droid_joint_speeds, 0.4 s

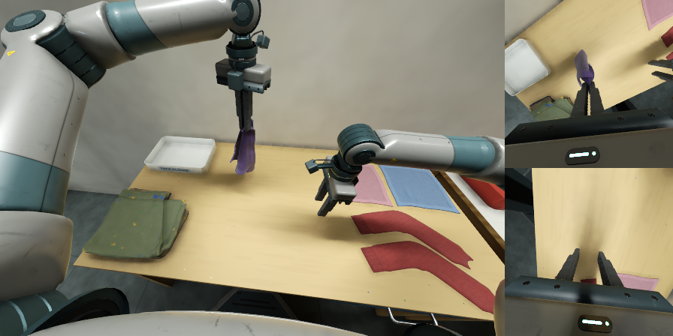R joints 83 47 -87 136 -95 92 -1, 430 -193 979, 0 1 -100, 100 -1 0, 45. L joints 107 24 -87 99 107 -97 54, 570 67 1177, 0 0 -100, -38 -92 0, 6. Torso joints 750. Base. Head 5 48. Camera 134 6 1473, 66 6 -75, 9 -100 0

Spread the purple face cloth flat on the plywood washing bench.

[0.00, 0.00, 0.00, 0.00, 0.00, 0.00, 0.00, 0.65, 0.00, 0.00, 0.01, 0.00, 0.00, -0.01, 0.01, 0.94, 0.000, 0.000, 0.000, 0.000, 0.00, 0.00]
